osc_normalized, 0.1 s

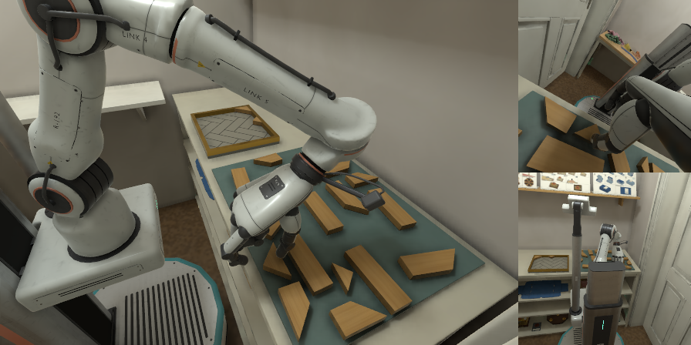R 385 -276 898, -8 0 -100, -100 4 8, 42, tips 21 19 177, 22 103 163, 9 62 105, -14 57 94, -30 56 84. Base. Camera 274 -530 1326, 31 73 -61, 92 -40 0

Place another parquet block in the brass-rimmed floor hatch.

[0.036, -0.003, 0.000, -0.007, -0.029, -0.050, 0.51, 0.000, 0.050, -0.031, -0.002, -0.009, 0.004, 0.000, 0.000, -0.012, 0.001, 0.000, -0.008, -0.002, 0.000, -0.013, 0.000, 0.000, 0.000]
